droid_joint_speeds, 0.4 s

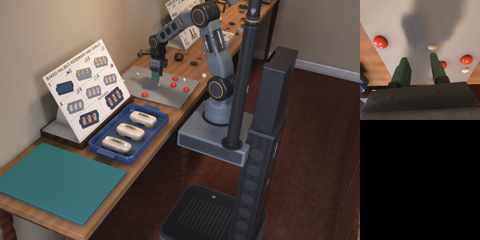R joints 17 20 115 1 46 -27, 447 -117 966, 0 1 -100, 17 -99 -1, 41. Torso joints 517. Base. Camera -406 1572 1993, 32 -76 -56, -90 -43 6

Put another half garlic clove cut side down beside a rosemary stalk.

[0.12, 0.20, -0.09, -0.02, -0.11, -0.13, 0.57, 0.000, 0.000, 0.000, 0.000]
